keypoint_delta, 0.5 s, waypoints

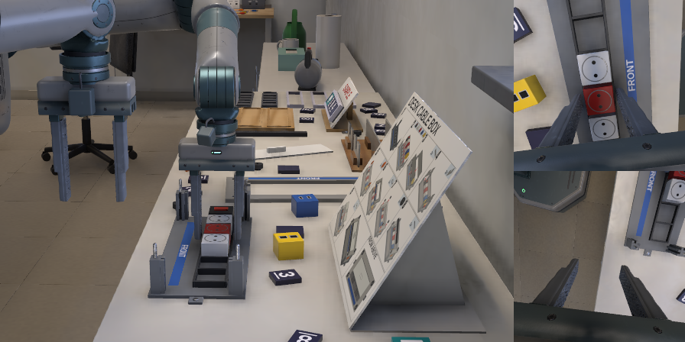R -237 356 1105, 0 100 0, 100 0 -2, 70. L -67 500 1326, 0 100 0, -100 0 2, 58. Base. Camera 533, 0 28 96, 100 0 0

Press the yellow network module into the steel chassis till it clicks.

R503502501504499502495499499 L500474502500499501500499501
